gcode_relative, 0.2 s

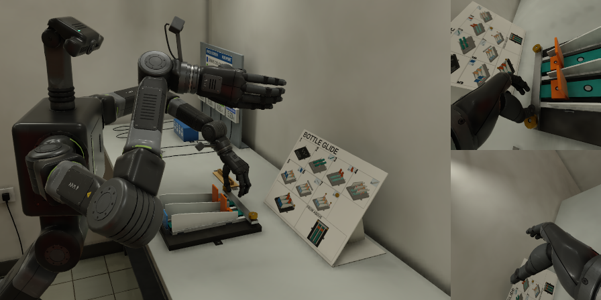R 471 -245 546, 83 54 -11, 54 -84 -8, 96, tips 15 -12 123, 21 106 124, 4 106 125, -13 107 122, -28 104 102. L 497 216 60, 0 0 -100, -70 71 0, 35, tips 18 -28 123, 24 -77 126, 7 -77 125, -10 -41 66, -21 -39 59. Base. Camera 276 -1138 721, 13 93 -35, 99 -13 2

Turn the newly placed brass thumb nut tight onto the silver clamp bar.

T1 G91 G1 X-0.6 Y-0.6 Z0.1
T2 G91 G1 X-5.4 Y4.3 Z-0.2 A0.1 B-0.2 C2.5 S41.8
T2 M100 (thumb) 0.4 3.6 -0.1
M100 (base) -0.3 -0.3 0.0
